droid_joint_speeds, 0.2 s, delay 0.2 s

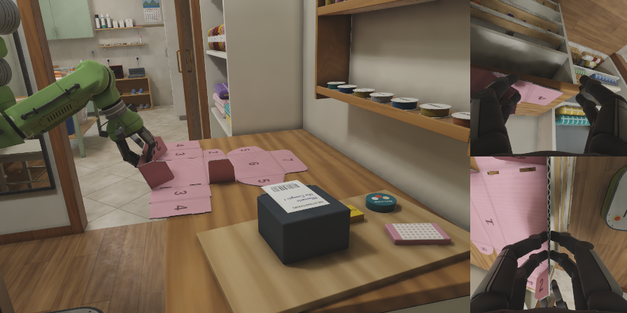R joints -28 -28 62 80 142 111 -10, 467 -2 889, 35 14 -93, -94 -1 -35, 0, tips 18 -6 145, 18 6 147, -18 6 146, -18 -6 147. L joints -9 -21 15 125 131 107 81, 454 208 879, 52 19 -83, -33 94 0, 98, tips 18 57 147, 18 -57 147, -18 -57 147, -18 57 147. Torso joints 716. Base. Camera 580 -942 1193, 14 94 -32, 98 -16 -6

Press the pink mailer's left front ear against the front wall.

[0.00, -0.01, 0.00, 0.01, 0.00, 0.00, 0.00, 1.00, 0.000, 0.000, 0.000, 0.000, 0.000, 0.000, 0.000, 0.000, 0.000, 0.000, 0.000, 0.000, 0.15, 0.26, 0.20, -0.32, 0.00, 0.48, -0.71, 0.22, 0.000, 0.000, 0.000, 0.000, 0.000, 0.000, 0.000, 0.000, 0.000, 0.000, 0.000, 0.000, 0.000, 0.000, 0.000, 0.00]
